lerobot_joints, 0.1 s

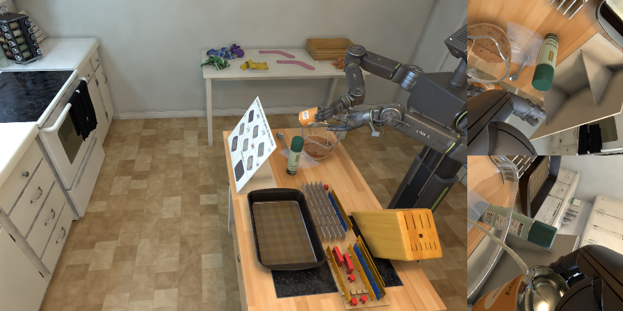R joints 104 55 -117 131 11 -63 25, 548 -179 1145, 77 -46 -44, 52 86 0, 68, tips 14 2 105, 18 84 106, 4 81 106, -10 79 102, -23 79 90. L joints 103 47 -89 95 94 -40 -132, 656 114 1301, 93 -36 -1, 21 53 82, 81, tips 13 11 103, 20 -89 104, 5 -90 105, -9 -34 55, -18 -33 51. Torso joints 826. Base. Camera 1193 941 1894, -15 -75 -64, -98 18 3
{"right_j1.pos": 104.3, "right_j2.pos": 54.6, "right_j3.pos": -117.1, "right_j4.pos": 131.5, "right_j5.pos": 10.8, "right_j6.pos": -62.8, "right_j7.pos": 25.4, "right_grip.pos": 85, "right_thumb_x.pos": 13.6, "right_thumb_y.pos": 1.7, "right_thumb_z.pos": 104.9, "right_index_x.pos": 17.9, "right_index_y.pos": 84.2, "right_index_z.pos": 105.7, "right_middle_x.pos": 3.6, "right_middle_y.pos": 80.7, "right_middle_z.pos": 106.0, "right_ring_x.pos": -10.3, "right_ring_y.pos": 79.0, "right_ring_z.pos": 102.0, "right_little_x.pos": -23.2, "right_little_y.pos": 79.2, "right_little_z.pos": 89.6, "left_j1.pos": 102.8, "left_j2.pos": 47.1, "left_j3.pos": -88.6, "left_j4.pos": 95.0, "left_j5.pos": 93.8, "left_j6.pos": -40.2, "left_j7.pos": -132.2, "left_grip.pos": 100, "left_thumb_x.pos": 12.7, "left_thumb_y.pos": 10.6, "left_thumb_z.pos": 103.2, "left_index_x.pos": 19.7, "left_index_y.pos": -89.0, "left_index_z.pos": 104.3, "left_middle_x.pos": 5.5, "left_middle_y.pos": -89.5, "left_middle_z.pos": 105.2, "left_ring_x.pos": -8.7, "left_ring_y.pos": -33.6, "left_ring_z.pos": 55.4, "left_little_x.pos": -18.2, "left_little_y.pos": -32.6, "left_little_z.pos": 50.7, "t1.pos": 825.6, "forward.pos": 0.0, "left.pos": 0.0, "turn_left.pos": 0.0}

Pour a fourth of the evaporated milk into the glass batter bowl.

{"right_j1.pos": 104.4, "right_j2.pos": 54.6, "right_j3.pos": -117.1, "right_j4.pos": 131.6, "right_j5.pos": 10.7, "right_j6.pos": -62.9, "right_j7.pos": 25.4, "right_grip.pos": 67, "right_thumb_x.pos": 12.9, "right_thumb_y.pos": 44.4, "right_thumb_z.pos": 96.9, "right_index_x.pos": 17.2, "right_index_y.pos": 65.5, "right_index_z.pos": 108.8, "right_middle_x.pos": 4.4, "right_middle_y.pos": 63.3, "right_middle_z.pos": 104.1, "right_ring_x.pos": -10.3, "right_ring_y.pos": 78.8, "right_ring_z.pos": 102.0, "right_little_x.pos": -23.2, "right_little_y.pos": 79.3, "right_little_z.pos": 89.6, "left_j1.pos": 102.8, "left_j2.pos": 47.1, "left_j3.pos": -88.6, "left_j4.pos": 95.1, "left_j5.pos": 93.8, "left_j6.pos": -40.2, "left_j7.pos": -132.1, "left_grip.pos": 100, "left_thumb_x.pos": 12.7, "left_thumb_y.pos": 10.3, "left_thumb_z.pos": 103.3, "left_index_x.pos": 19.7, "left_index_y.pos": -89.0, "left_index_z.pos": 104.3, "left_middle_x.pos": 5.5, "left_middle_y.pos": -89.5, "left_middle_z.pos": 105.3, "left_ring_x.pos": -8.1, "left_ring_y.pos": -33.2, "left_ring_z.pos": 56.2, "left_little_x.pos": -17.9, "left_little_y.pos": -32.5, "left_little_z.pos": 50.6, "t1.pos": 825.7, "forward.pos": 0.0, "left.pos": -0.1, "turn_left.pos": 0.0}
